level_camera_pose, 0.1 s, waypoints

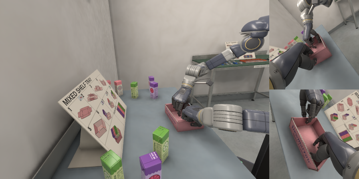R 234 396 606, -1 100 0, -76 -1 -65, 18, tips 15 24 124, 15 70 125, 7 43 74, -10 40 66, -21 39 60. L 232 375 477, -5 94 34, 11 35 -93, 0, tips 16 -45 119, 16 -62 123, 7 -44 64, -10 -41 58, -21 -40 53. Base. Camera 1293, -3 37 93, 100 7 0
R559599401499600500424499435018t500500500i500500500m500500500r500500500l500500500 L558594369495594534511535407000t500500500i500500500m500500500r500500500l500500500 B500500500

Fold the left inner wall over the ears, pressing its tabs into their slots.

R559603402500600500424501434019t502497501i501498500 L558598371496594533511533406000t504477488i505529486m500499499r499499499l500499499
